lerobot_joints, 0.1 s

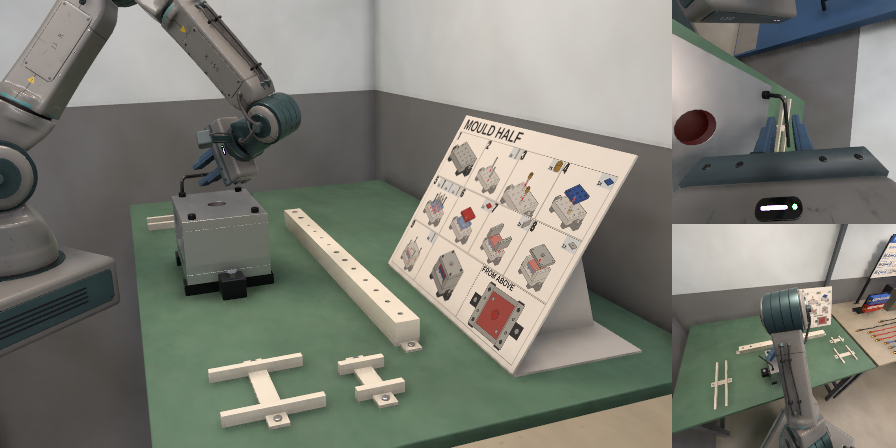R joints 30 31 -33 114 42 99 -72, 339 -189 1018, 13 85 -51, 14 49 86, 22. Torso joints 509. Base. Camera -532 -1006 1263, 82 50 -29, 51 -86 -3
{"j1.pos": 30.3, "j2.pos": 30.8, "j3.pos": -32.7, "j4.pos": 114.1, "j5.pos": 42.3, "j6.pos": 99.4, "j7.pos": -72.3, "grip.pos": 20, "t1.pos": 508.6, "forward.pos": 0.0, "left.pos": 0.0, "turn_left.pos": 0.0}

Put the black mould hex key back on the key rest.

{"j1.pos": 29.8, "j2.pos": 32.0, "j3.pos": -31.7, "j4.pos": 113.7, "j5.pos": 41.7, "j6.pos": 100.5, "j7.pos": -72.1, "grip.pos": 15, "t1.pos": 508.7, "forward.pos": 0.0, "left.pos": 0.0, "turn_left.pos": 0.0}
